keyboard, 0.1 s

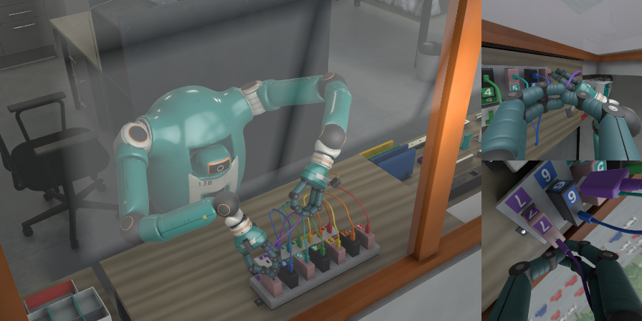R 42 1118 1114, 49 83 -27, 86 -50 3, 0, tips 0 -2 140, 12 13 145, -12 0 141. L 122 974 1184, -43 71 -56, -65 -67 -35, 0, tips 0 7 130, 12 -4 131, -12 -3 131. Base. Camera 1233, -2 55 83, 100 4 0

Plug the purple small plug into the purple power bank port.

R> f2
